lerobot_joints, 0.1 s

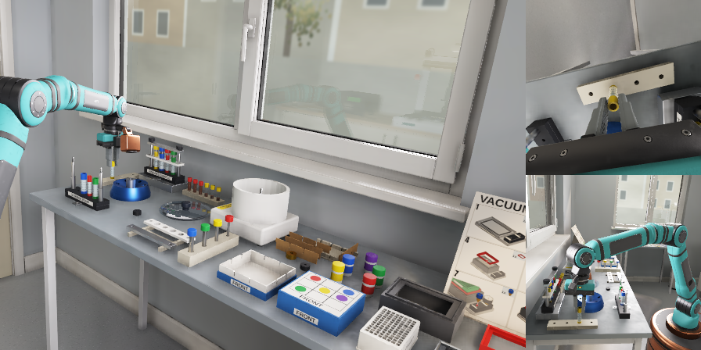R joints -18 27 74 0 78 120, 877 268 79, 0 0 -100, 98 -20 0, 18. Camera -383 -913 533, 89 38 -26, 41 -90 10
{"j1.pos": -18.2, "j2.pos": 26.7, "j3.pos": 74.5, "j4.pos": 0.0, "j5.pos": 78.4, "j6.pos": 119.9, "grip.pos": 17}

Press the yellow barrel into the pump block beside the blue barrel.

{"j1.pos": -18.2, "j2.pos": 26.7, "j3.pos": 74.5, "j4.pos": 0.0, "j5.pos": 78.4, "j6.pos": 120.0, "grip.pos": 0}
